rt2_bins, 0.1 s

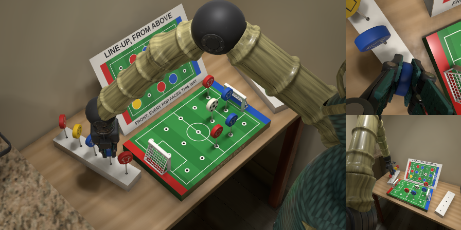R 778 8 121, 12 -14 -98, -75 -66 0, 14. Camera 10 686 1462, 39 -52 -76, -79 -61 0

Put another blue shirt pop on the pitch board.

0 128 128 140 128 128 125 229
